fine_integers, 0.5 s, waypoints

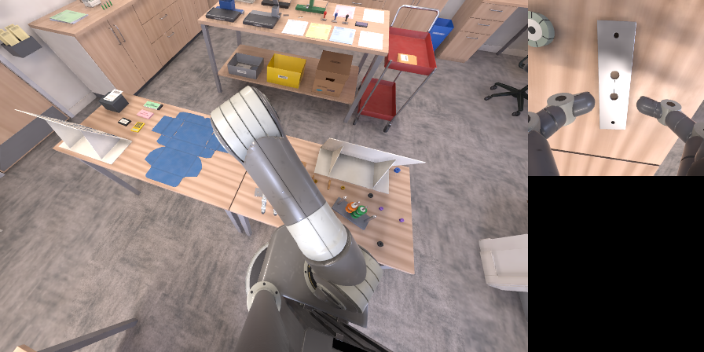R 379 256 857, -1 0 -100, -98 -17 1, 49, tips 0 -37 163, 30 124 157, 0 35 163, -30 124 157. Base. Camera 2 178 1722, 45 15 -88, 31 -95 0
37907,25562,85742,24018,-20139,-57,4857,0,-3721,16298,3034,12396,15733,0,3466,16312,-3034,12421,15710,0,0,0

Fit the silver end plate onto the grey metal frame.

38012,25933,85728,24076,-20186,-44,5243,0,-3921,16098,3034,12426,15701,0,3646,16348,-3034,12539,15708,10,3,-5
